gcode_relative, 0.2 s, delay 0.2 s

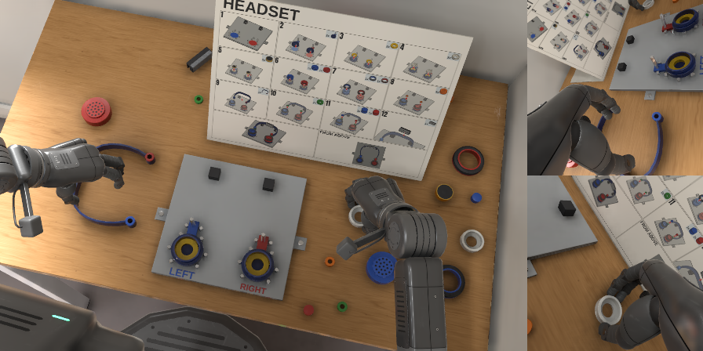R 422 -293 15, 0 0 -100, 86 50 0, 37, tips 15 19 125, 24 70 126, 6 70 126, -10 41 66, -22 39 60. L 338 170 102, 0 0 -100, -65 76 0, 61, tips 15 -9 125, 24 -85 126, 6 -84 126, -10 -40 66, -21 -39 60. Base. Camera 55 -177 1083, 35 7 -93, 21 -98 1

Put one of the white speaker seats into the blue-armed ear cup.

T1 G91 G1 X-0.2 Y0.0 Z11.0 A0.0 B0.0 C0.0 S20.9
T1 M100 (thumb) 0.0 -1.3 0.3
T1 M100 (ring) 0.0 0.0 -1.7
T1 M100 (little) 0.1 0.0 -1.3
T2 G91 G1 X0.0 Y0.0 Z0.0 A0.0 B0.0 C0.0 S61.1
